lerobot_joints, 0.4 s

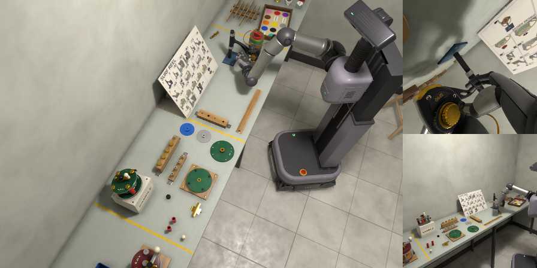R joints 117 6 10 95 -101 -95 62, 468 -337 117, -50 -87 0, 86 -50 -9, 32, tips 12 21 103, 20 65 105, 6 66 105, -8 34 55. Torso joints 696. Base. Camera 829 961 1515, -4 -50 -87, -100 8 0
{"j1.pos": 117.3, "j2.pos": 6.5, "j3.pos": 9.9, "j4.pos": 94.7, "j5.pos": -100.9, "j6.pos": -94.7, "j7.pos": 61.6, "grip.pos": 40, "thumb_x.pos": 11.8, "thumb_y.pos": 20.7, "thumb_z.pos": 103.4, "index_x.pos": 19.8, "index_y.pos": 65.2, "index_z.pos": 104.9, "middle_x.pos": 5.6, "middle_y.pos": 65.6, "middle_z.pos": 104.8, "ring_x.pos": -8.3, "ring_y.pos": 34.0, "ring_z.pos": 55.3, "t1.pos": 696.2, "forward.pos": 0.0, "left.pos": 0.0, "turn_left.pos": 0.0}

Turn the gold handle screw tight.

{"j1.pos": 119.1, "j2.pos": 5.8, "j3.pos": 10.5, "j4.pos": 99.4, "j5.pos": -99.5, "j6.pos": -96.0, "j7.pos": 64.3, "grip.pos": 53, "thumb_x.pos": 12.9, "thumb_y.pos": 9.8, "thumb_z.pos": 104.3, "index_x.pos": 19.8, "index_y.pos": 65.3, "index_z.pos": 104.9, "middle_x.pos": 5.5, "middle_y.pos": 64.9, "middle_z.pos": 104.8, "ring_x.pos": -8.2, "ring_y.pos": 34.0, "ring_z.pos": 55.4, "t1.pos": 696.0, "forward.pos": -0.1, "left.pos": 0.1, "turn_left.pos": 0.0}
